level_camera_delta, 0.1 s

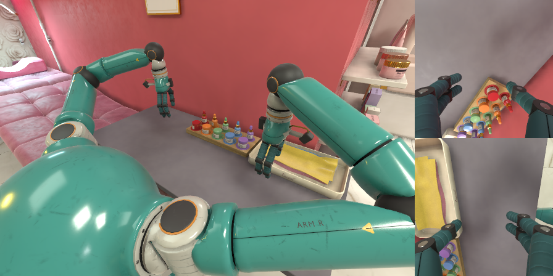R 174 360 417, 6 100 7, -61 9 -78, 79, tips 0 -49 146, 12 47 146, -12 47 147. L -175 357 783, 10 99 7, 16 -9 98, 79, tips 0 49 146, 12 -47 147, -12 -47 147. Base. Camera 503, -1 55 83, 100 2 0

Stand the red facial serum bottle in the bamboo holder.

R500500500t500500500i500500500m500500500 L475499487500510504501t500499500i500500500m500500500 B500500500
